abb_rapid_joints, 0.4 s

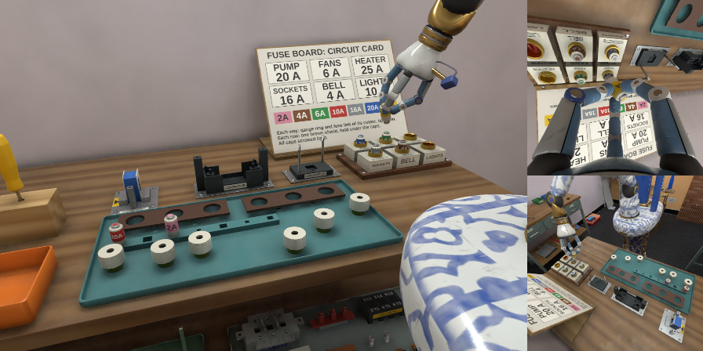R joints 13 34 -8 100 43 44 -120, 588 -83 161, 31 31 -90, 28 87 40, 16, tips 0 -11 145, 16 9 146, -16 9 146. Torso joints 580. Base. Camera -110 384 371, 88 -21 -43, -24 -97 -4
MoveAbsJ [13.3,33.6,-8.4,99.6,42.7,43.7,-120.3], vmax, fine, tool0;
g_MoveTo 15.8;
Set_thumb [0.0,-10.7,145.3];
Set_index [15.9,9.0,146.4];
Set_middle [-16.4,8.8,146.3];
Set_torso [579.5];
Set_base [0.0,0.0,0.0];

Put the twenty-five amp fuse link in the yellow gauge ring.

MoveAbsJ [27.3,51.8,-6.5,70.1,46.4,65.7,-116.6], vmax, fine, tool0;
g_MoveTo 0.8;
Set_thumb [0.0,-9.7,144.3];
Set_index [2.1,5.8,140.4];
Set_middle [-2.4,6.8,140.3];
Set_base [0.1,-0.1,0.0];
